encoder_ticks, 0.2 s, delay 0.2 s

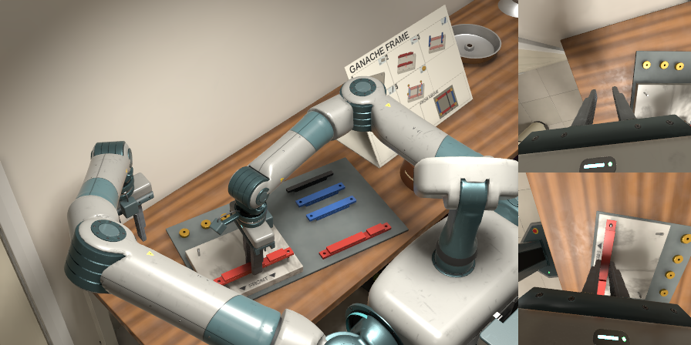R joints 90 10 -95 105 -92 85 -160, 507 56 78, 1 0 -100, 97 -25 1, 20. L joints 110 29 -124 77 -66 72 34, 717 240 136, 0 0 -100, -10 -100 0, 38. Torso joints 657. Base. Camera -298 698 1413, 54 -45 -71, -67 -75 -3
3071,2162,966,3244,1001,3017,225,20,3300,2375,640,2922,1293,2868,2429,38,657,0,0,2048

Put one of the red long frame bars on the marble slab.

3065,2162,962,3242,994,3013,224,0,3300,2375,640,2922,1293,2868,2430,38,657,0,0,2048
